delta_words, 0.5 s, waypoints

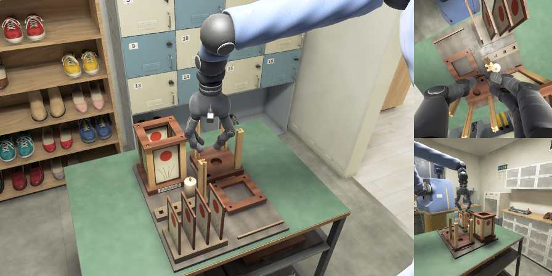R 17 639 810, 0 100 1, -100 0 6, 27, tips 0 -26 176, 15 24 178, -15 24 178. Base. Camera 880, 1 61 79, 100 -2 0

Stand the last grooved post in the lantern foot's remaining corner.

R left 14 down 14 near 18 tipnear 1 open 1t500500500i500500500m500500500 B500500500
